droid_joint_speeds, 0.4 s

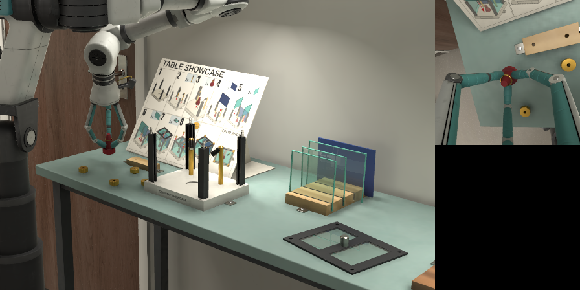R joints 93 36 -116 123 -123 63 77, 422 -51 66, 32 12 -94, -88 -34 -34, 14, tips 0 -13 197, 12 7 198, -11 7 198. Torso joints 454. Base. Camera -1341 -937 637, 91 29 -28, 31 -95 1

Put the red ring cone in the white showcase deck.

[0.09, 0.10, -0.02, 0.08, 0.09, -0.02, -0.18, 0.89, 0.000, -0.003, 0.000, 0.003, 0.002, 0.000, -0.001, 0.001, 0.003, 0.000, 0.000, 0.000, 0.000]
